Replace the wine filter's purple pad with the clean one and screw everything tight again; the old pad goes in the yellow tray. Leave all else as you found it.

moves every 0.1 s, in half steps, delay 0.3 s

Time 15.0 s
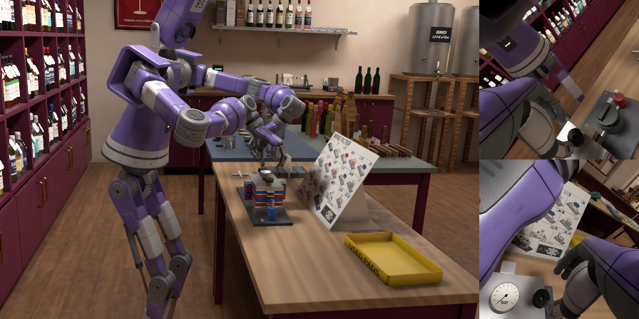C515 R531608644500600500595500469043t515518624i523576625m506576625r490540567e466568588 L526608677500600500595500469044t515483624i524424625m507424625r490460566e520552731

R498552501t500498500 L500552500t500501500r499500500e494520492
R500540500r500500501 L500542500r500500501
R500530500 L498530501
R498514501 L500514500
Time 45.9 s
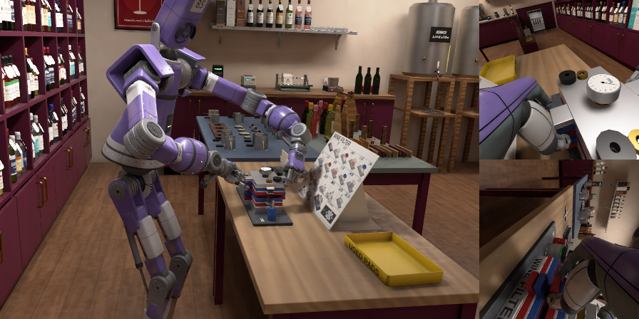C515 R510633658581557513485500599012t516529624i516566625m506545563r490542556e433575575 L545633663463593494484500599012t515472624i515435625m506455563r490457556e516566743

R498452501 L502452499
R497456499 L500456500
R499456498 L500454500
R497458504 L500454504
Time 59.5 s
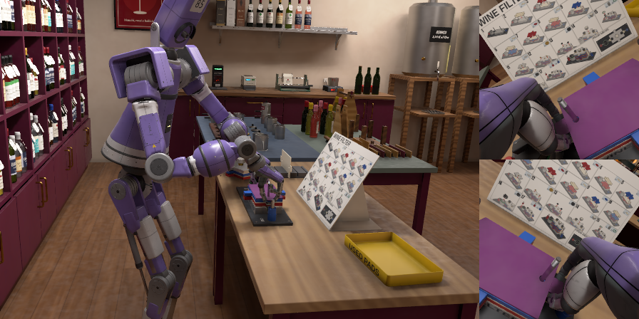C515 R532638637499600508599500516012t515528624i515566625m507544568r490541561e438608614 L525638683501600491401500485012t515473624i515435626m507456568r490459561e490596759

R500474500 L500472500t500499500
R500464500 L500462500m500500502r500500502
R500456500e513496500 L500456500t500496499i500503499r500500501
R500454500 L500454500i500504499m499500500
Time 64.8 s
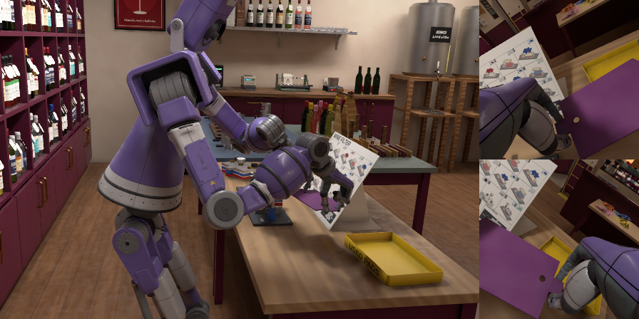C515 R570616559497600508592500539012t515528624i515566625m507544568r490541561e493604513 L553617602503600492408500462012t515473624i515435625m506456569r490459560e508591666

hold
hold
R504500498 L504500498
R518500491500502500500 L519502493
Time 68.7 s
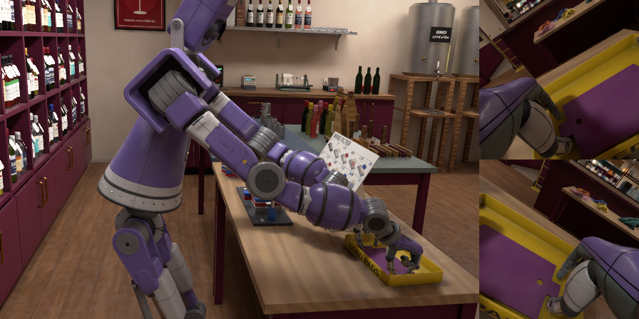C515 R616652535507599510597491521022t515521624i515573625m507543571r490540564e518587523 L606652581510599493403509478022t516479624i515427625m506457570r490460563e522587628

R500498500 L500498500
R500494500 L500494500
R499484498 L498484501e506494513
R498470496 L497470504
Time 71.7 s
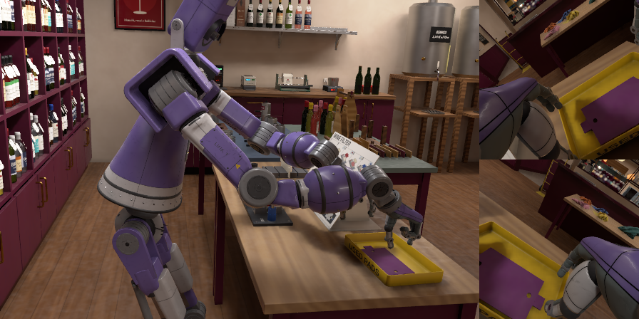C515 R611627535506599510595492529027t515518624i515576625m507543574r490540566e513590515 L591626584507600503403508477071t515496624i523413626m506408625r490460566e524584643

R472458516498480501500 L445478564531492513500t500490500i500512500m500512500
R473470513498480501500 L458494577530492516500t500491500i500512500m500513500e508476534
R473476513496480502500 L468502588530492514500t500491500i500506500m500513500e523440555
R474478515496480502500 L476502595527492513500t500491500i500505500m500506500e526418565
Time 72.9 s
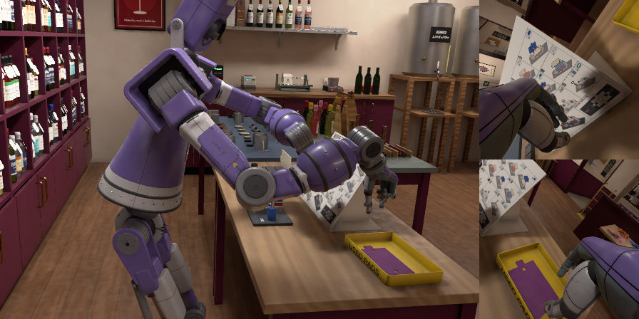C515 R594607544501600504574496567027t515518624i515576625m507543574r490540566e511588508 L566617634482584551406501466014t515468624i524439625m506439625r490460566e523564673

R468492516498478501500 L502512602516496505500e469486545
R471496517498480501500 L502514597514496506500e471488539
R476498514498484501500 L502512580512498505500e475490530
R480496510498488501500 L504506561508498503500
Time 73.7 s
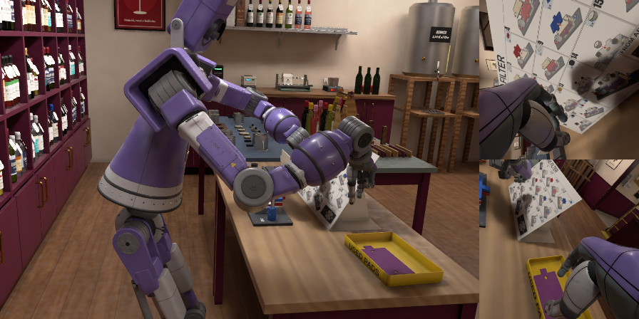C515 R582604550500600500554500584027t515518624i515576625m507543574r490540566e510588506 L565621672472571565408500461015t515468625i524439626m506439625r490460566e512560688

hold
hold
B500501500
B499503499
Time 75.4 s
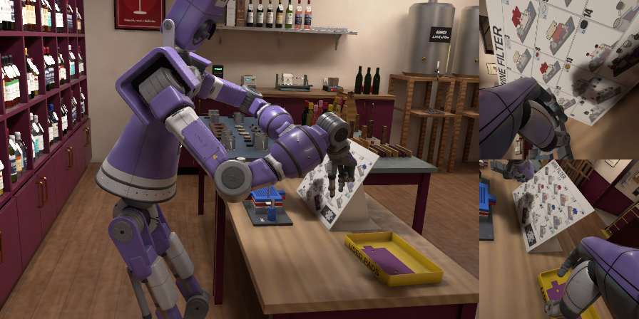C515 R572604565500600500558500582027t515518624i515576625m507543574r490540566e499588523 L561621688476571566406500466015t515468625i524439626m506439625r490460566e509559704

B484539487
B483539486
B483539486
B483540486
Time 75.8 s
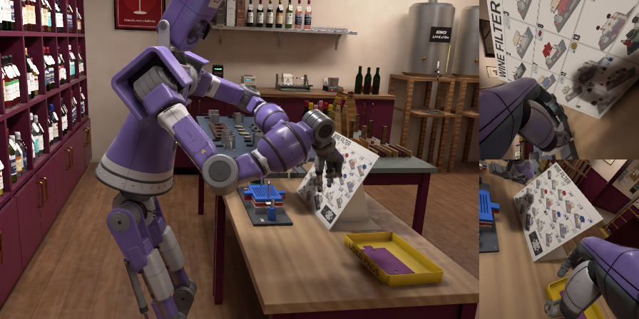C515 R565604577500600500561500579027t515518624i515576625m507543574r490540566e489588540 L559621701479571567405500470015t515468625i524439626m506439625r490460566e507559721

B483540487
B483541486
B483540486
B483540486
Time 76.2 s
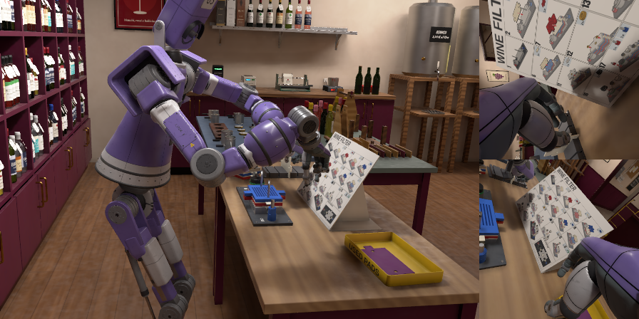C515 R557604590500600500564500576027t515518624i515576625m507543574r490540566e480588556 L556621714481571568404500474015t515468625i524439626m506439625r490460566e506559736

B484538487
B484537487
B485535488
B486534489
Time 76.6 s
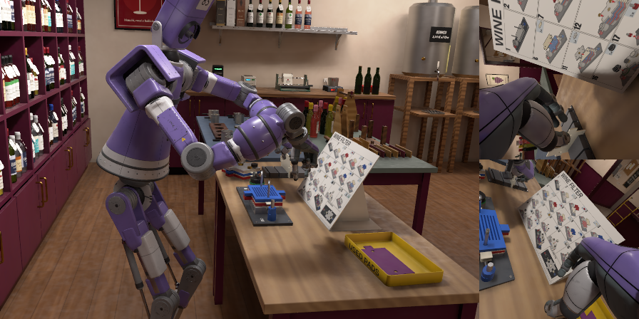C515 R551604603500600500567500574027t515518624i515576625m507543574r490540566e472588572 L555621727484571569403500478015t515468625i524439626m506439625r490460566e506559751

B487532490
B487529490
B488527490
B489524491
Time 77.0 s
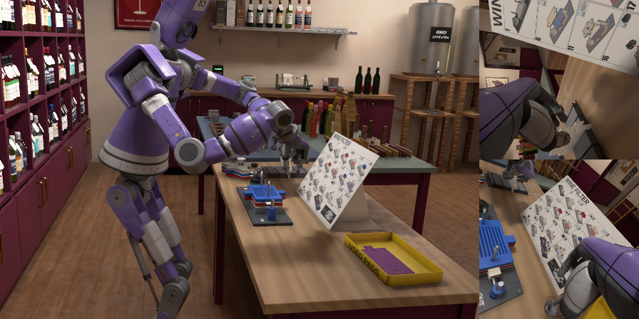C515 R546604614500600500570500572027t515518624i515576625m507543574r490540566e466588586 L554621738486571569402500481015t515468625i524439626m506439625r490460566e506559764

B491522493
B492519494
B493516495
B494513495
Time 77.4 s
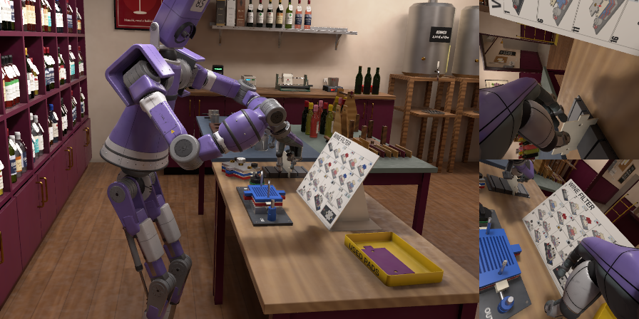C515 R542604623500600500572500570027t515518624i515576625m507543574r490540566e462588597 L554621746488571569401500483015t515468625i524439626m506439625r490460566e506559773

L499500498 B496510496
B497506498
R502500499
hold
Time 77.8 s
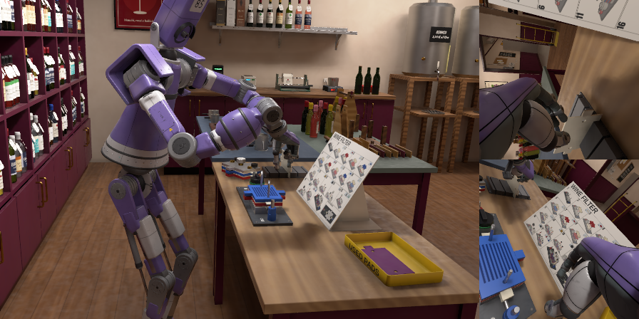C515 R540604627500600500573500569027t515518624i515576625m507543574r490540566e459588602 L553621751489571570401500485015t515468625i524439626m506439625r490460566e506560778

hold
hold
hold
hold
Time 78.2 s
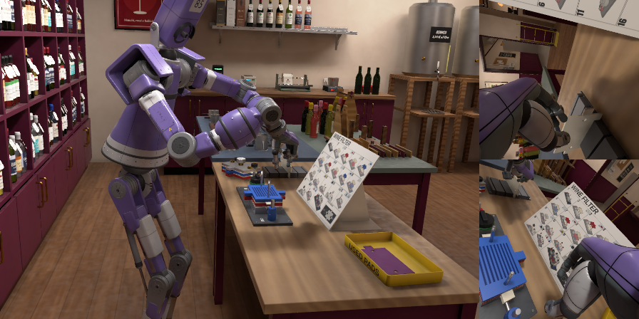C515 R540604627500600500573500569027t515518624i515576625m507543574r490540566e459588603 L553621751489571570401500485015t515468625i524439626m506439625r490460566e506560779

hold
L525502501
L548506507502500499500
L553518520
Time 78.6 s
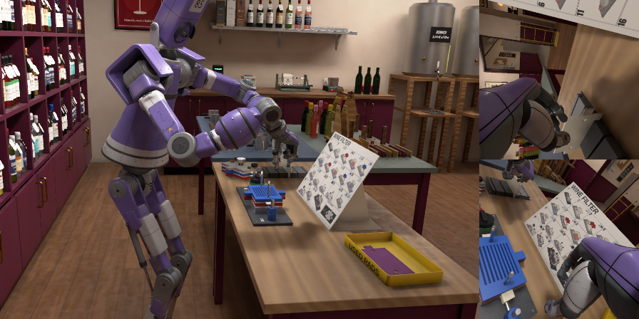C515 R540604628500600500573500569027t515518624i515576625m507543574r490540566e459588603 L553621751489571570401500485015t515468625i524439626m506439625r490460566e506560779

L540530531504500498500
L522538538
L503536537
L495532534
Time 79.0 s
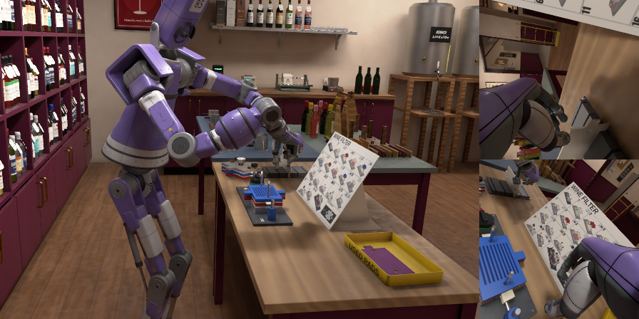C515 R540604628500600500573500569027t515518624i515576625m507543574r490540566e459588603 L563625755489570571401500484015t515468625i524439626m506439625r490460566e507561776

L495528530
L497522521
L498514514
L499506507
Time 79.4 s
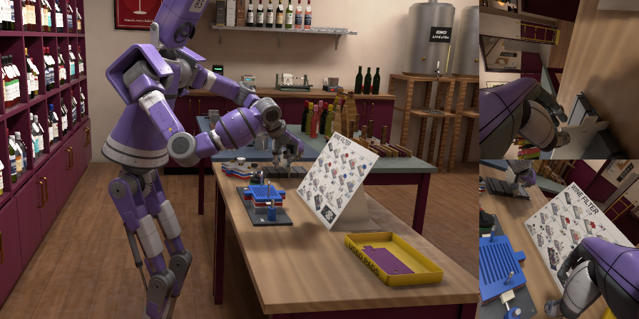C515 R540604628500600500573500569027t515518624i515576625m507543574r490540566e459588603 L563631761490570571401501485015t515468625i524439626m506439625r490460566e505562778

hold
hold
L500500500t500497500i500504500m500503500
Lt500494500i500506500m500505500
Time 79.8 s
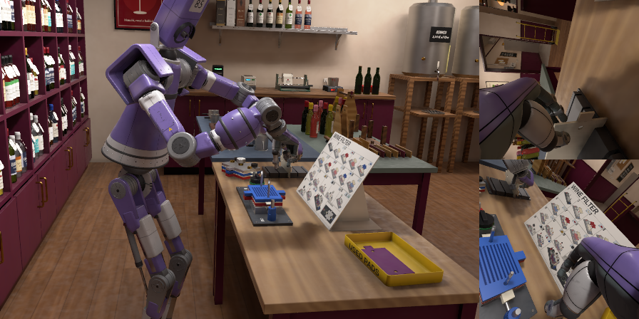C515 R540604628500600500573500569027t515518624i515576625m507543574r490540566e459588603 L563634764490570571401501485015t515468625i524439626m506439625r490460566e504563780

Li500506500m500505500
Lt500495500i500506500m500505500
Lt500495500i500506500m500505500
Lt500495500m500505500
Lt500495498i499504498m500501499
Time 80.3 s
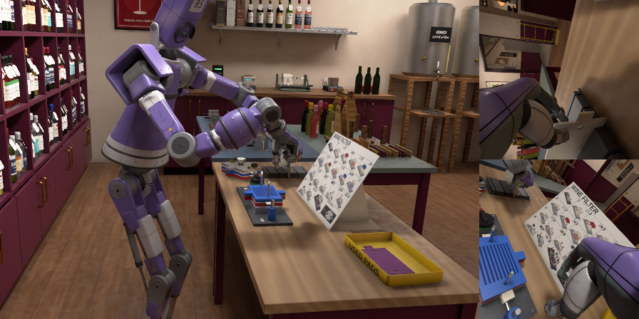C515 R540604628500600500573500569027t515518624i515576625m507543574r490540566e459588603 L563634764490570571401501485004t515463625i524444626m506443625r490460566e504563780

Lt501489495i498506497m499503497r500500498
Lt502482493i498508496m499506496r500500497
Lt502482493i498509496m499507496
Lr500500497
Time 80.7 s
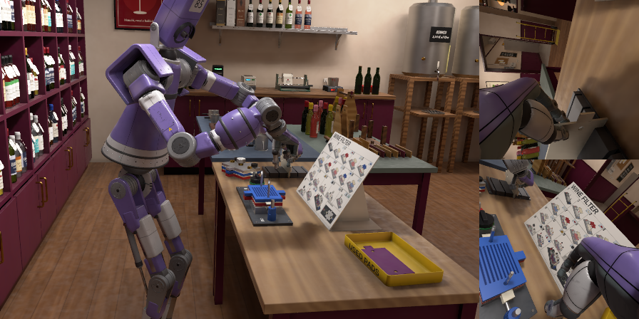C515 R540604628500600500573500569027t515518624i515576625m507543574r490540566e459588603 L563633764490570571401501485000t515462625i524447626m507446626r490460566e504563780

Lt502484494r500500497
hold
Lr500499497
hold
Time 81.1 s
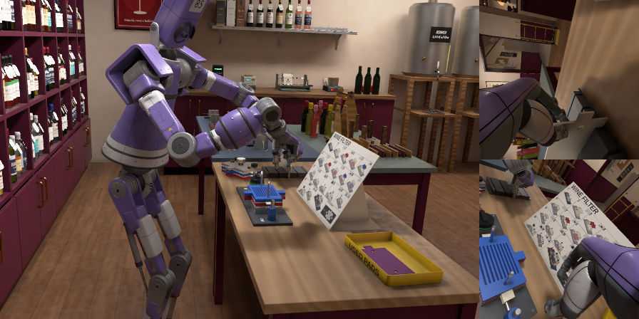C515 R540604628500600500573500569027t515518624i515576625m507543574r490540566e459588603 L563634764490570571401501485000t515460624i524447626m506446625r490460561e504563780

hold
L500496500i497510496r500499498
L500490500
L500480500
L500470500r500499499e504480507
L500456500
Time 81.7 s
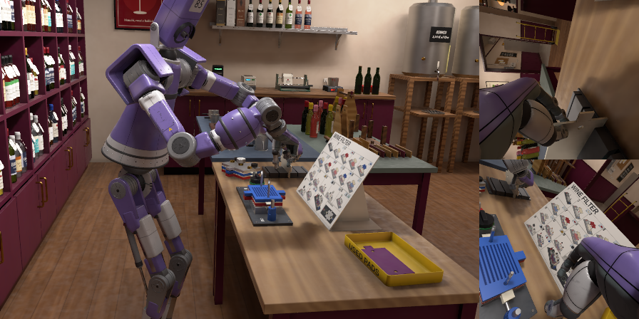C515 R540604628500600500573500569027t515518624i515576625m507543574r490540566e459588603 L563633764490570571401501485000t515460624i524447626m506446625r490458558e504563780

L500440500
L500424500
L500416500
L500418500
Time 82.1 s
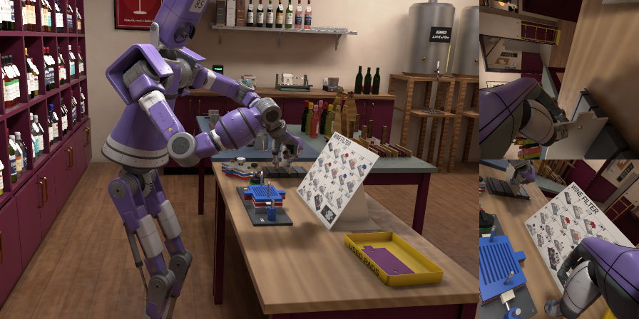C515 R540604628500600500573500569027t515518624i515576625m507543574r490540566e459588603 L563627764490570571401501485000t515460624i524447626m506446625r490457556e504560782

L500434500
L500462500
hold
hold
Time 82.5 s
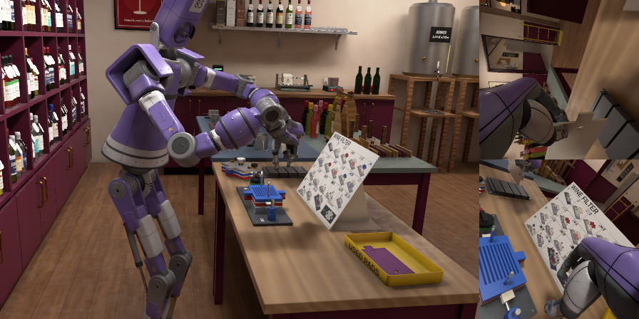C515 R540604628500600500573500569027t515518624i515576625m507543574r490540566e459588603 L563609764490570571401501485000t515460624i524447626m506446625r490457556e503552786

hold
L500500500
Le495522498
Le488540499
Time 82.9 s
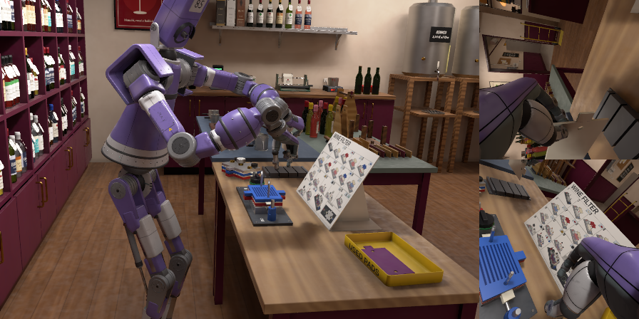C515 R540604628500600500573500569027t515518624i515576625m507543574r490540566e459588603 L563606764490570571401501485000t515460624i524447626m506446625r490457556e503552787

Le486548498
Le485548496
Le486548494
Le485550492
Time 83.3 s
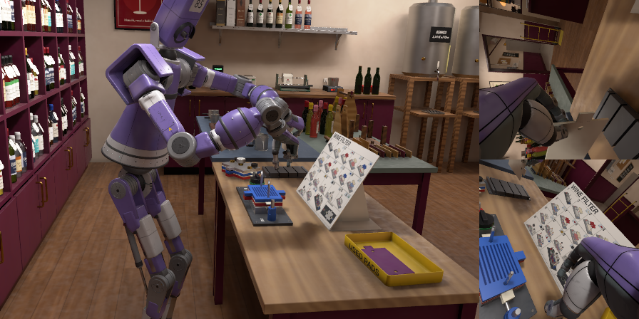C515 R540604628500600500573500569027t515518624i515576625m507543574r490540566e459588603 L563606764490570571401501485000t515460624i524447626m506446625r490457556e501556787

Le483550488
Le483550484
Le482552482
Le482554478
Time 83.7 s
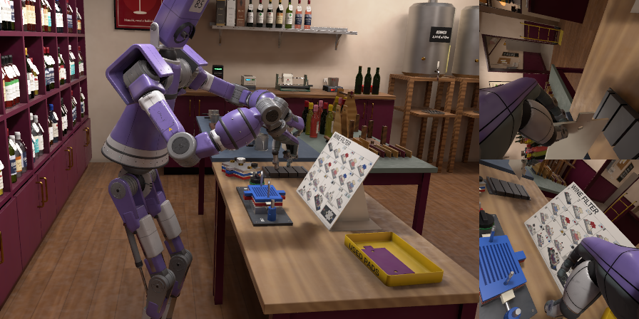C515 R540604628500600500573500569027t515518624i515576625m507543574r490540566e459588603 L563606764490570571401501485000t515460624i524447626m506446625r490457556e497568785

L502498499e482552473
Le481554467
Le479556463
Le479552459
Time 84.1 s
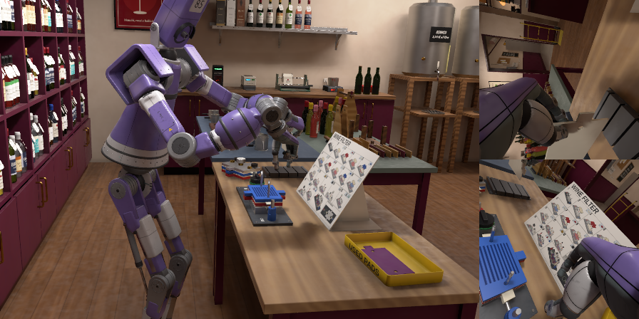C515 R540604628500600500573500569027t515518624i515576625m507543574r490540566e459588603 L563605764490570571401501485000t515460624i524447626m506446625r490457556e493579781

Le479550454
Lm500506497e478550448
Le478548444
Le480544438
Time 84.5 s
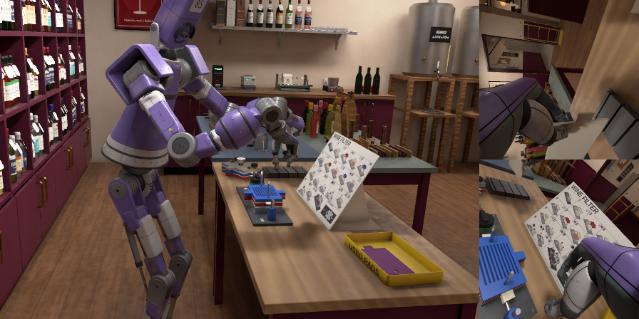C515 R540604628500600500573500569027t515518624i515576625m507543574r490540566e459588603 L563605764490570571401501485000t515460624i524447626m506446625r490457556e488591772

Le481540431
Le481536427
Le482530424
L497502490504502500500e484522432
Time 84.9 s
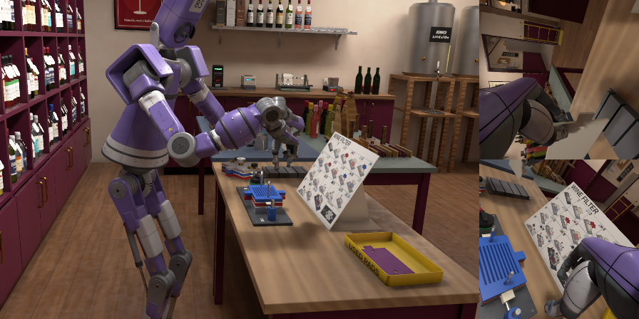C515 R540604628500600500573500569027t515518624i515576625m507543574r490540566e459588603 L563606764490570571401501485000t515460624i524447625m506446625r490457556e484600759

L495500473510508502500e486514462
L493498454517516503500
L489498438523522502500
L487498430526526503500
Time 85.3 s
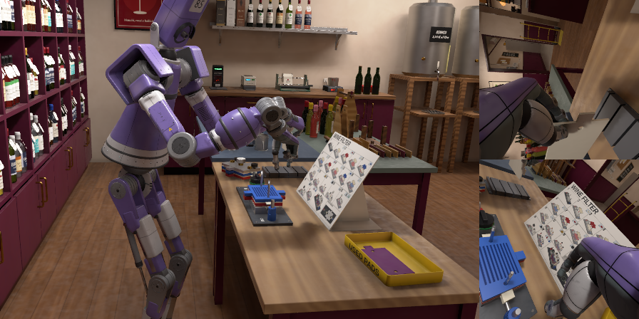C515 R540604628500600500573500569027t515518624i515576625m507543574r490540566e459588603 L562606763490569572401501486000t515460624i524448625m506446625r490457556e481605746

L485500429527528504500
L482500433526528503500
L479500437526526503500
L476504438527526504500
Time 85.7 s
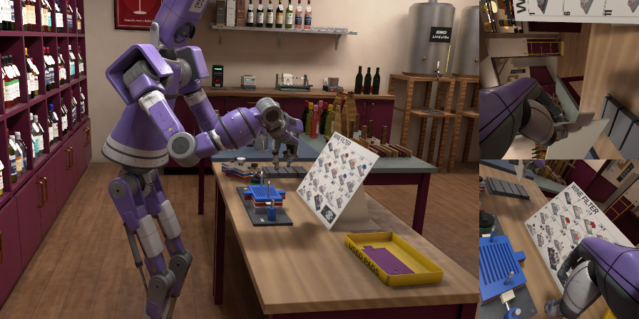C515 R540604628500600500573500569027t515518624i515576625m507543574r490540566e459588603 L561605750502555583400500503000t515460624i524448625m506446625r490457556e477607745

L477504440527528504500
L477506445526528503500
L477504449526526503500
L474506453527526504500
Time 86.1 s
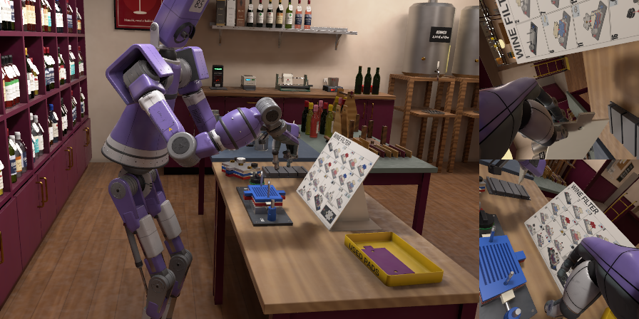C515 R540604628500600500573500569027t515518624i515576625m507543574r490540566e459588603 L557604738516541590402496520000t515460624i524448625m506446625r490457556e474609744

L473508455527528504500
L474510457526528503500
L473512460526528503500
L475512463529526504500e490498525
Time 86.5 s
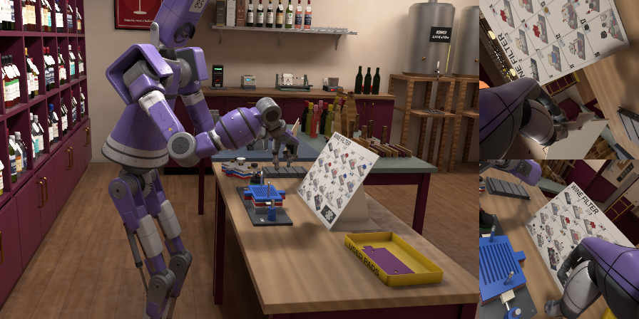C515 R540604628500600500573500569027t515518624i515576625m507543574r490540566e459588603 L552605726536521591409486539000t515460624i524448625m506446625r490457556e469611747

L474512466529526504500e494498528
L473512469526526503500
L470514472524526504500
L468510476526528503500
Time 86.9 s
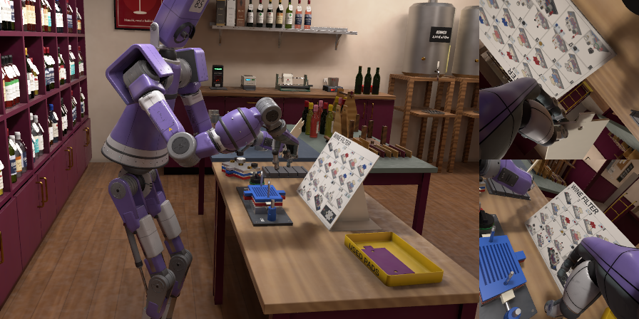C515 R540604628500600500573500569027t515518624i515576625m507543574r490540566e459588603 L547606717554504584419474553000t515460624i524448625m506446625r490457556e467610752

L466510477527528504500
L467510479527528504500
L466508481526526503500
L464506482528526502500
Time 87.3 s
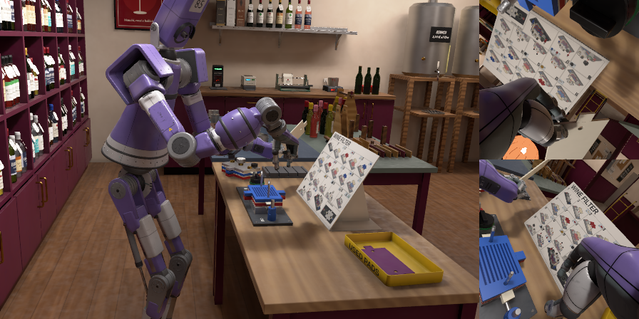C515 R540604628500600500573500569027t515518624i515576625m507543574r490540566e459588603 L541608711570491571432461562000t515460624i524448625m506446625r490457556e464610758

L464504482528526502500
L465504484527528504500
L466504486527528504500
L468502485526526503500
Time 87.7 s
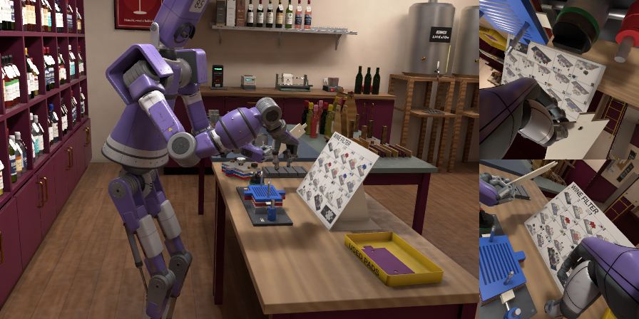C515 R540604628500600500573500569027t515518624i515576625m507543574r490540566e459588603 L534609706582480553445447565000t515460624i524448625m506446625r490457556e462608765

L470500484526526503500
L471498483527528504500
L474496484526528503500
L475496481526528503500e516480523
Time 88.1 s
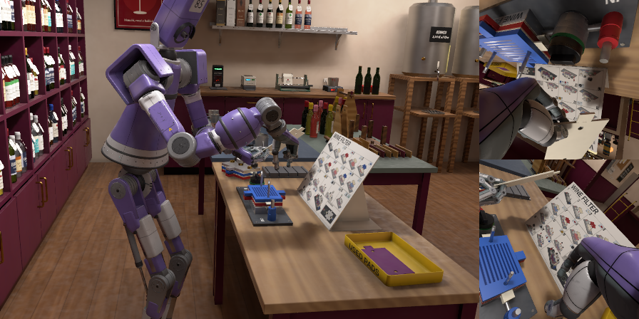C515 R540604628500600500573500569027t515518624i515576625m507543574r490540566e459588603 L528610701592474531460433563000t515460624i524448625m506446625r490457556e461605772

L477496480526526503500e521482519
L478496478528526502500t503483493m500506498
L476500474526526503500
L477500471526528503500
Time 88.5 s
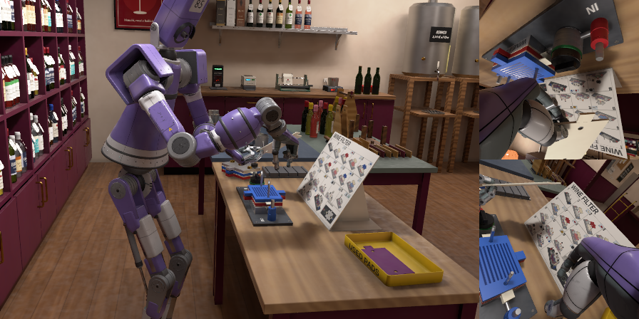C515 R540604628500600500573500569027t515518624i515576625m507543574r490540566e459588603 L522609697596473506474421555000t515460624i524448625m506446625r490457556e464601777

L478502469527526504500
L479504468527526504500
L481508467527528504500
L487510471526528503500
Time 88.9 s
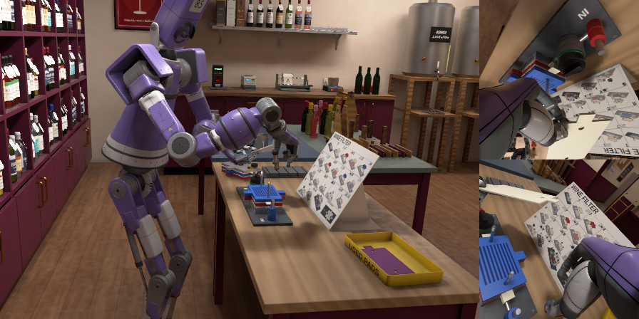C515 R540604628500600500573500569027t515518624i515576625m507543574r490540566e459588603 L517609690596476482486411542000t515460624i524448625m507445626r490457556e468600778

L493512472526528503500
L499516476526528503500t503484494m499507496
L507520479529528504500
L514526484526524503500
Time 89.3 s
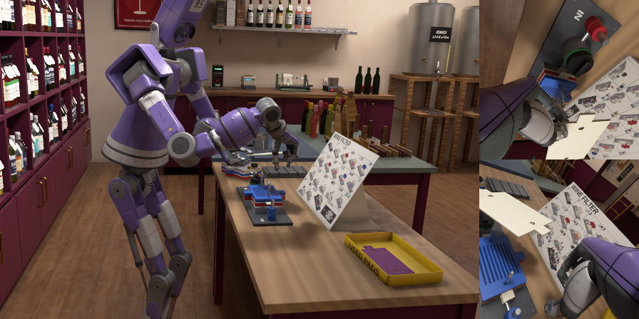C515 R540604628500600500573500569027t515518624i515576625m507543574r490540566e459588603 L513611682590485460495404526000t515460624i524448625m507445626r490457556e473598777

L515530490520520504500
L512528496513514503500
hold
hold
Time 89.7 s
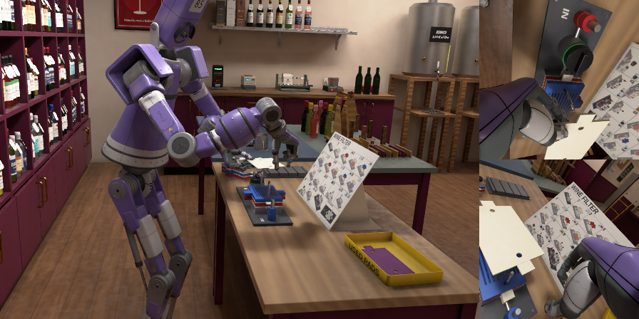C515 R540604628500600500573500569027t515518624i515576625m507543574r490540566e459588603 L515617678581496442500400508000t515460624i524448625m507446625r490457556e480594777

L500500500
hold
L499504498499500503500
L500512496496500509500
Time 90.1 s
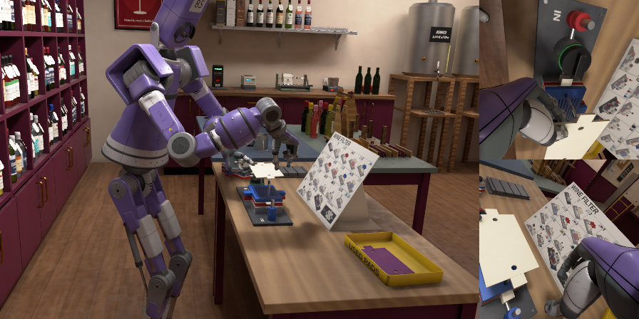C515 R540604628500600500573500569027t515518624i515576625m507543574r490540566e459588603 L516619677578499438502400504000t515460624i524448625m507446625r490457556e481593778

L500516496496500509500
L501514497
L500510500498500501500
L500508500
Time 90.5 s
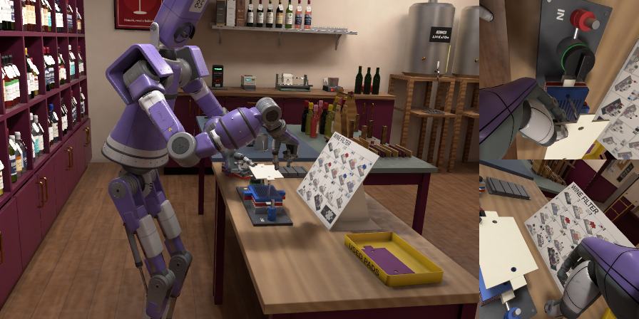C515 R540604628500600500573500569027t515518624i515576625m507543574r490540566e459588603 L516622677579501438506400506000t515460624i524448625m507446625r490457556e481593777

L500508500
L500508500
L500508500
L500508500
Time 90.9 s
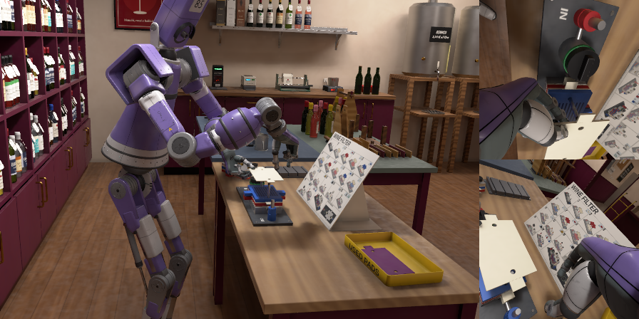C515 R540604628500600500573500569027t515518624i515576625m507543574r490540566e459588603 L516623676579501438506400507000t515460624i524448625m507446625r490457556e480594778

L500510500
L500512500
L500512500
hold
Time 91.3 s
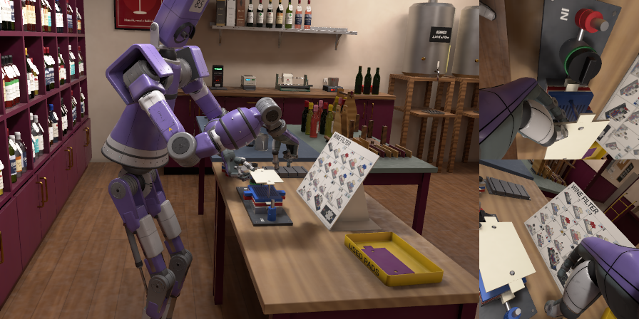C515 R540604628500600500573500569027t515518624i515576625m507543574r490540566e459588603 L516625676579501438506400506000t515460624i524448625m507446625r490457556e480594778

hold
Lt504484494m499507497
hold
L500502500501500502500
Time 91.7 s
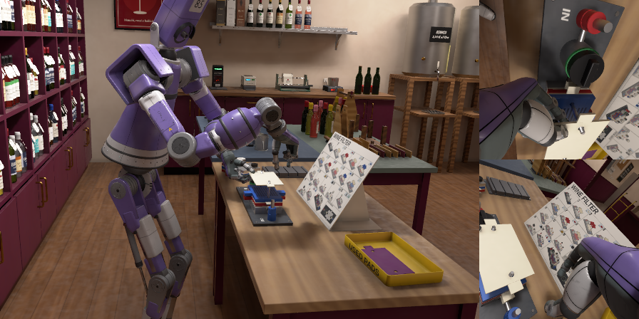C515 R540604628500600500573500569027t515518624i515576625m507543574r490540566e459588603 L516627676579501438506400506000t515460624i524448625m507446625r490457556e479594777

L500504500502500504500
L500508500504500504500
L500512500505500506500
L500514500506500508500
